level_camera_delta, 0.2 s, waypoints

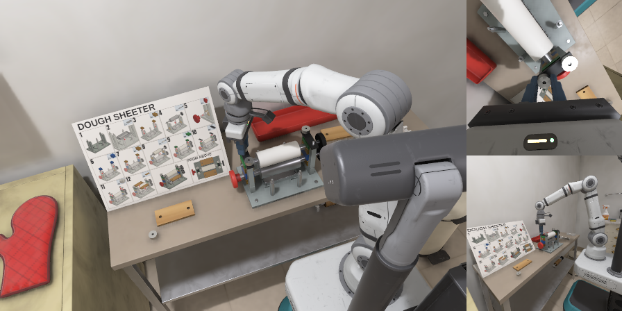R -52 773 703, 0 100 0, -30 0 -95, 23. Base. Camera 1697, -8 75 65, 99 10 0

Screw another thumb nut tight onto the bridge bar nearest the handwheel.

R500500499500499500513
